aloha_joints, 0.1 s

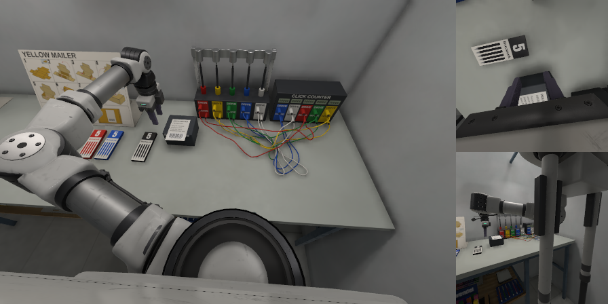R joints -72 99 94 82 84 88 81, 744 321 107, 1 6 -100, 100 -1 1, 46. Torso joints 602. Base. Head 4 54. Camera 243 5 584, 59 4 -81, 6 -100 0
[-1.263, 1.733, 1.635, 1.428, 1.467, 1.532, 1.417, 0.42, 0.602, 0.000, 0.000, 0.000, 0.063, 0.944]

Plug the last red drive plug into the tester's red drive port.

[-1.264, 1.728, 1.641, 1.428, 1.472, 1.527, 1.417, 0.42, 0.602, 0.000, 0.000, 0.000, 0.060, 0.942]
